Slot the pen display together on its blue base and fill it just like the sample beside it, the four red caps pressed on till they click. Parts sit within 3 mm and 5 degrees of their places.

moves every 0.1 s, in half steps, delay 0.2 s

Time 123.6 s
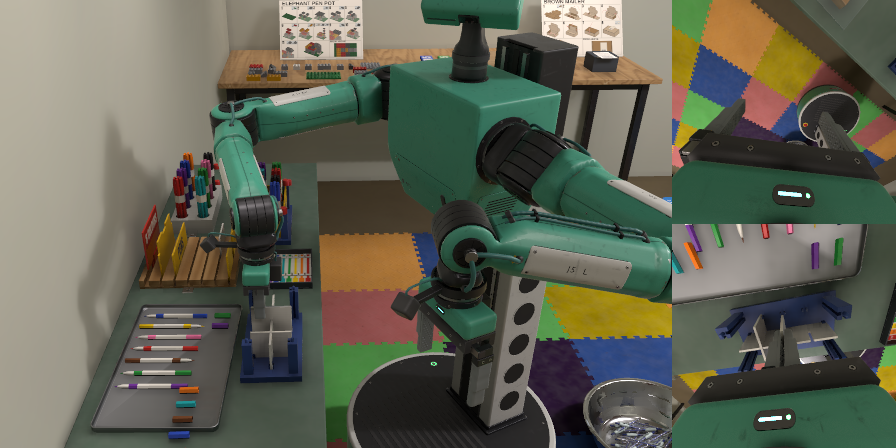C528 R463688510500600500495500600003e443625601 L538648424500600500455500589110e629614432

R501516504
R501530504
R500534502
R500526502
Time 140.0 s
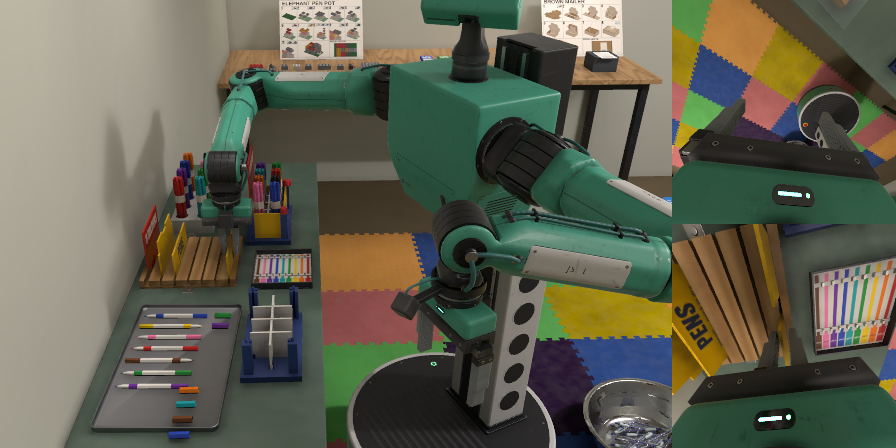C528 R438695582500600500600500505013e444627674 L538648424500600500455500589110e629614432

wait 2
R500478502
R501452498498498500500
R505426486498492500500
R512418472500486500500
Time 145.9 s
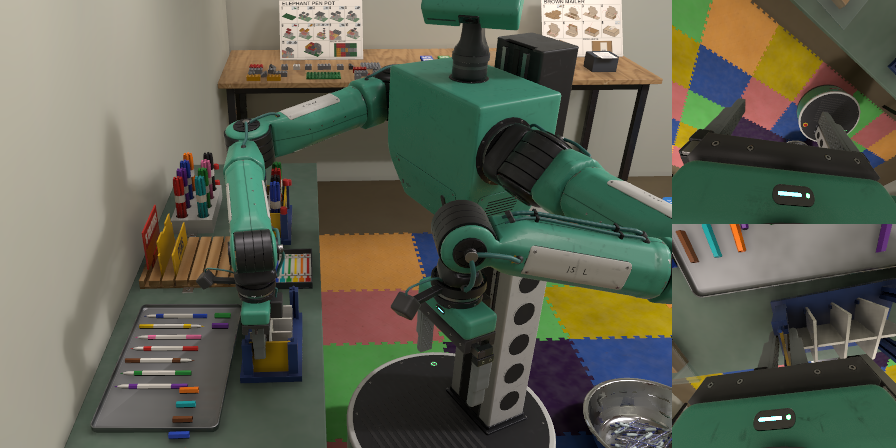C528 R465693489501600500495500600016e454628581 L538648424500600500455500589110e629614432

R498448511500502500500
R496426526500508500500
R491424547500516500500
R484432570500526500500
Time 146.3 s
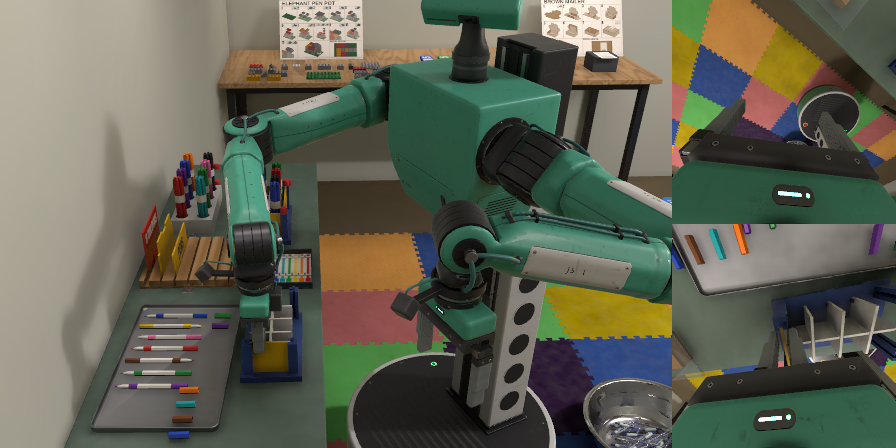C528 R465687489501600500496500600016e453625582 L538648424500600500455500589110e629614432

R479450591500534500500
R477470602500538500500
R475484604500540500500
R475492604501540498500
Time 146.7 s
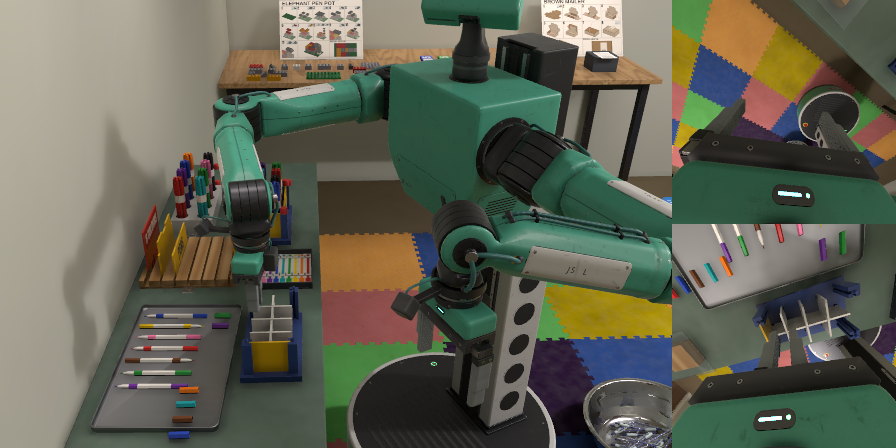C528 R462674503500600499513501599016e445618595 L538648424500600500455500589110e629614432

R475494604501540498500
R476494606502540500500
R476496606500540500500
R476494606500540500500
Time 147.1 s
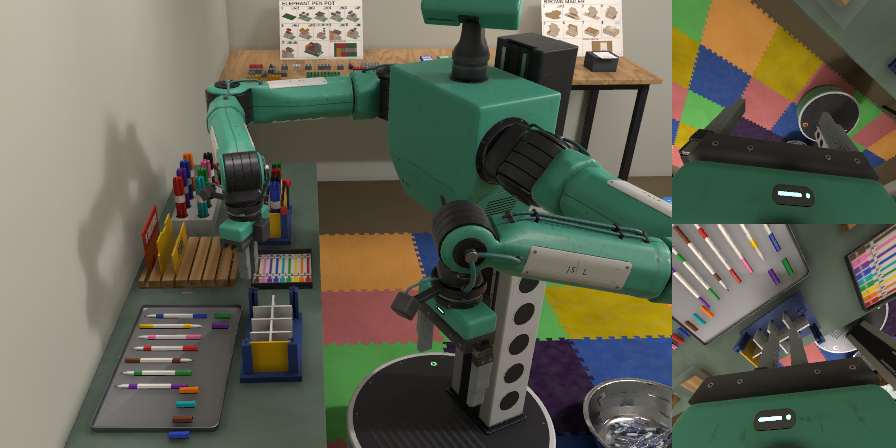C528 R457670524501600499540500591016e438617616 L538648424500600500455500589110e629614432

R475494604502538500500
R475494604502538500500
R475494604502538500500
R476494606500540500500e514488603
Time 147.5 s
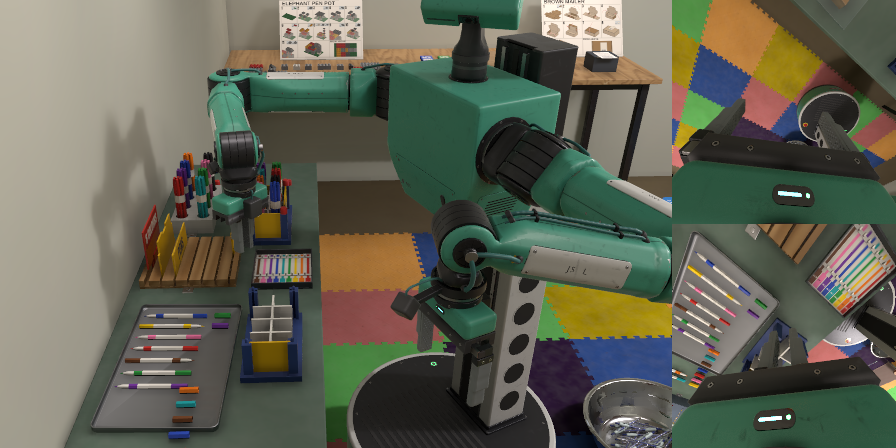C528 R452669546500600499565501576016e436616639 L538648424500600500455500589110e629614432

R475494604500540500500e520482602
R475494604500538500500
R475494604502538500500
R475494604502538500500
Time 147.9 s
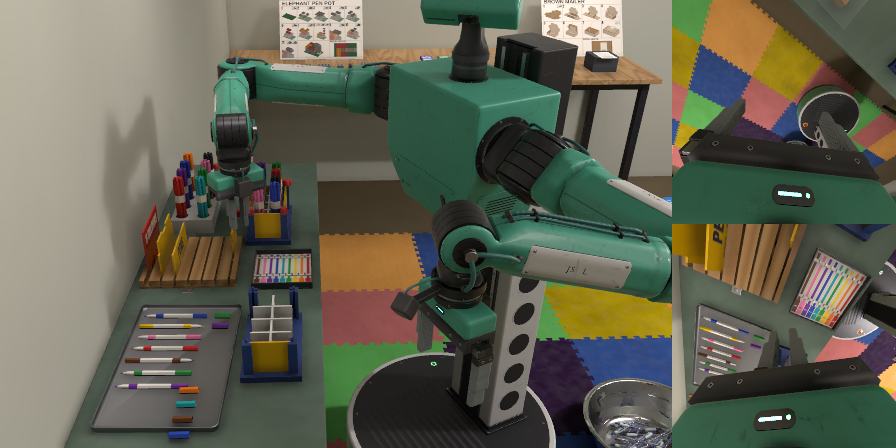C528 R446667567500600499584500555016e439615661 L538648424500600500455500589110e629614432

R477494604500538500500
R477494602500538500500
R478496598500536500500
R482508580502530500500
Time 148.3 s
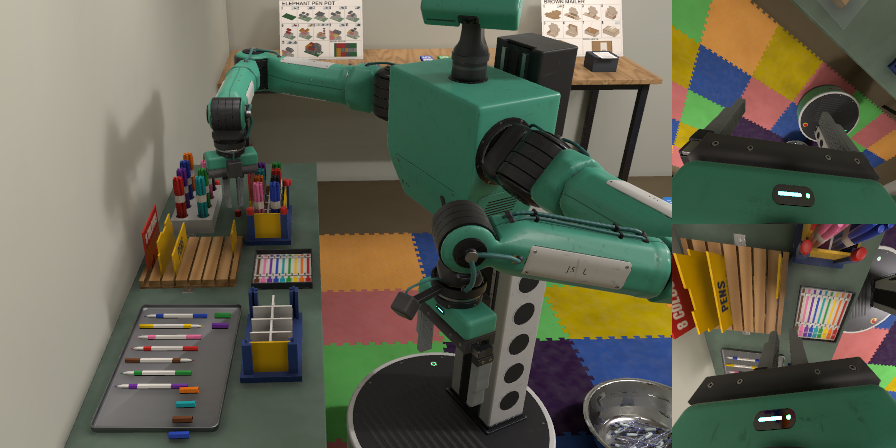C528 R441666589500600499596500529016e447615683 L538648424500600500455500589110e629614432

R488522560502522500500
R492548535502514500500e519502526
R496570517
R499578504
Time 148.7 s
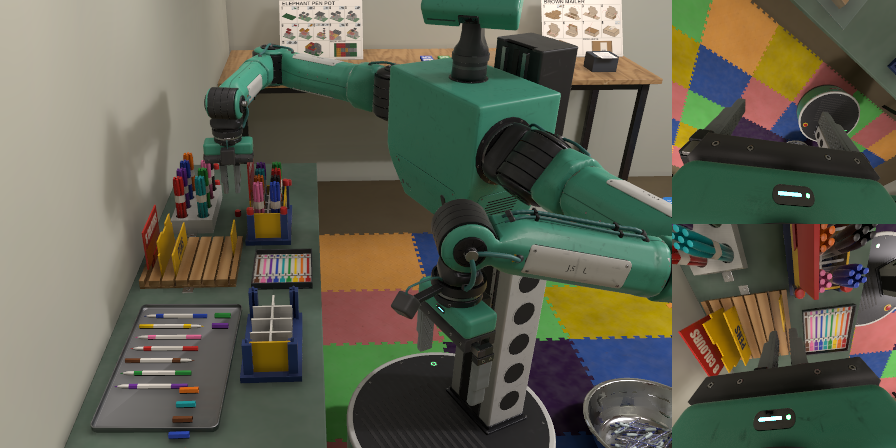C528 R437667606500600500600500508016e456616697 L538648424500600500455500589110e629614432

R500574502
R502558501
R502540501
R502520501
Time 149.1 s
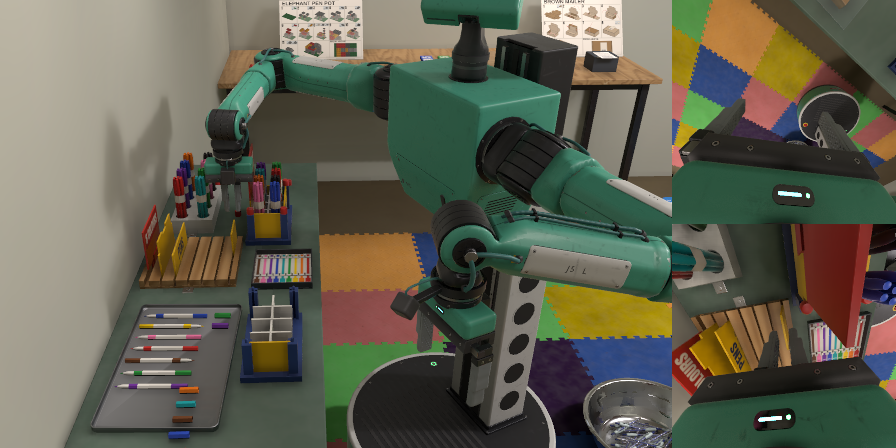C528 R436681608501600500600499505016e457620698 L538648424500600500455500589110e629614432

R500508500
hold
hold
R502526501
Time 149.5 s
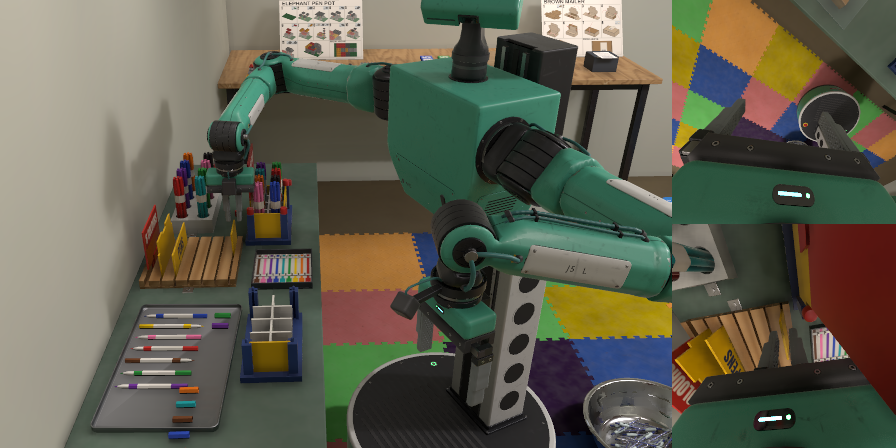C528 R437687608500600500600500505016e457621698 L538648424500600500455500589110e629614432

R502548501
R500544502
R500524500
R502510501
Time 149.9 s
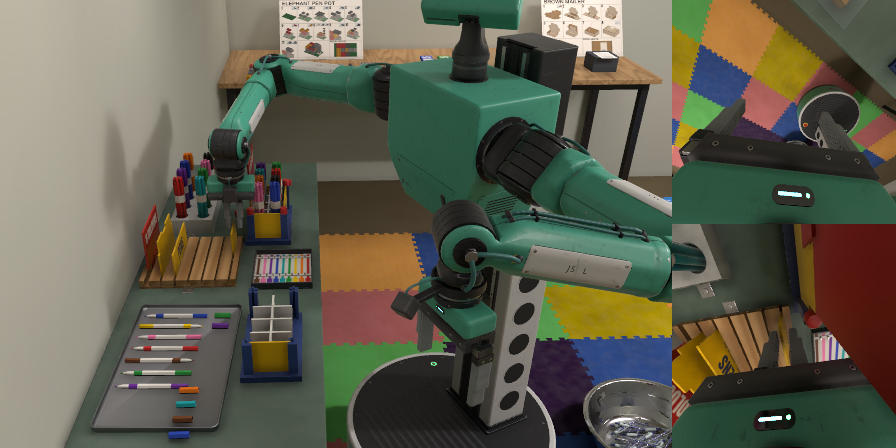C528 R437693608500600500600500505016e457623697 L538648424500600500455500589110e629614432

hold
hold
R500502502498500500484
hold
